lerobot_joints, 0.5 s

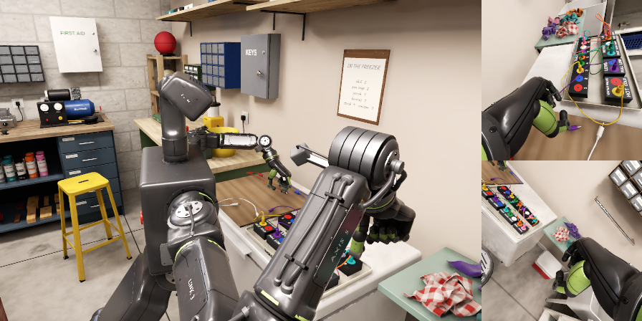R joints 104 94 -54 111 114 -99 -2, 301 -401 368, 0 0 -100, 87 49 0, 12, tips 18 28 107, 17 66 108, 6 44 74, -10 40 66, -21 39 60. L joints 70 75 -73 91 119 -64 -29, 446 333 112, -23 -23 -95, -73 68 2, 11, tips 17 -28 106, 17 -66 108, 6 -43 74, -10 -41 66, -22 -40 59. Torso joints 430. Base. Camera -14 -766 686, 25 91 -34, 97 -26 0
{"right_j1.pos": 103.8, "right_j2.pos": 94.0, "right_j3.pos": -54.1, "right_j4.pos": 111.1, "right_j5.pos": 114.2, "right_j6.pos": -98.9, "right_j7.pos": -2.3, "right_grip.pos": 12, "right_thumb_x.pos": 17.6, "right_thumb_y.pos": 28.1, "right_thumb_z.pos": 106.8, "right_index_x.pos": 17.4, "right_index_y.pos": 65.8, "right_index_z.pos": 107.9, "right_middle_x.pos": 6.1, "right_middle_y.pos": 43.6, "right_middle_z.pos": 73.9, "right_ring_x.pos": -10.0, "right_ring_y.pos": 40.0, "right_ring_z.pos": 66.2, "right_little_x.pos": -21.2, "right_little_y.pos": 38.8, "right_little_z.pos": 59.9, "left_j1.pos": 69.7, "left_j2.pos": 74.8, "left_j3.pos": -73.2, "left_j4.pos": 91.4, "left_j5.pos": 118.6, "left_j6.pos": -63.8, "left_j7.pos": -29.5, "left_grip.pos": 12, "left_thumb_x.pos": 17.3, "left_thumb_y.pos": -28.2, "left_thumb_z.pos": 106.3, "left_index_x.pos": 17.4, "left_index_y.pos": -65.7, "left_index_z.pos": 107.6, "left_middle_x.pos": 6.3, "left_middle_y.pos": -43.5, "left_middle_z.pos": 74.1, "left_ring_x.pos": -9.9, "left_ring_y.pos": -40.6, "left_ring_z.pos": 65.6, "left_little_x.pos": -21.8, "left_little_y.pos": -39.5, "left_little_z.pos": 59.5, "t1.pos": 430.1, "forward.pos": 0.0, "left.pos": 0.0, "turn_left.pos": 0.0}

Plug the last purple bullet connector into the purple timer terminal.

{"right_j1.pos": 103.9, "right_j2.pos": 94.0, "right_j3.pos": -54.0, "right_j4.pos": 111.1, "right_j5.pos": 114.1, "right_j6.pos": -99.0, "right_j7.pos": -2.2, "right_grip.pos": 12, "right_thumb_x.pos": 17.5, "right_thumb_y.pos": 27.5, "right_thumb_z.pos": 106.7, "right_index_x.pos": 17.5, "right_index_y.pos": 65.7, "right_index_z.pos": 108.2, "right_middle_x.pos": 6.5, "right_middle_y.pos": 43.2, "right_middle_z.pos": 74.0, "right_ring_x.pos": -10.1, "right_ring_y.pos": 40.1, "right_ring_z.pos": 65.4, "right_little_x.pos": -20.8, "right_little_y.pos": 38.8, "right_little_z.pos": 59.8, "left_j1.pos": 63.2, "left_j2.pos": 68.1, "left_j3.pos": -77.1, "left_j4.pos": 71.8, "left_j5.pos": 129.5, "left_j6.pos": -68.7, "left_j7.pos": -50.8, "left_grip.pos": 12, "left_thumb_x.pos": 17.1, "left_thumb_y.pos": -27.9, "left_thumb_z.pos": 107.1, "left_index_x.pos": 17.3, "left_index_y.pos": -66.1, "left_index_z.pos": 108.0, "left_middle_x.pos": 6.3, "left_middle_y.pos": -43.5, "left_middle_z.pos": 73.5, "left_ring_x.pos": -9.9, "left_ring_y.pos": -40.6, "left_ring_z.pos": 65.7, "left_little_x.pos": -21.6, "left_little_y.pos": -39.5, "left_little_z.pos": 59.5, "t1.pos": 429.9, "forward.pos": -0.1, "left.pos": 0.0, "turn_left.pos": 0.0}
